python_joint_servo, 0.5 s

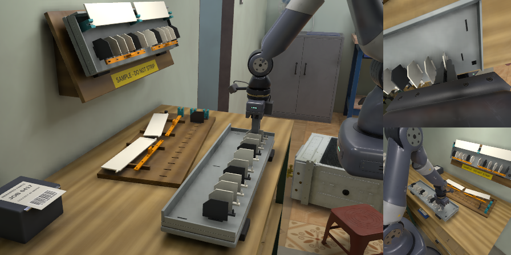R joints -9 39 109 0 33 9, 414 56 65, -1 0 -100, 0 -100 0, 4. Torso joints 530. Base. Camera 265 1096 467, 30 -89 -34, -94 -33 2
arm.servo_j([-0.155, 0.675, 1.899, 0.001, 0.577, 0.158])
arm.gripper.move(0.004)
torso.move(0.530)
base.move(0.000, 0.000, 0.000)

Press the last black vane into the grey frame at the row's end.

arm.servo_j([-0.151, 0.605, 1.885, 0.001, 0.662, 0.154])
arm.gripper.move(0.023)
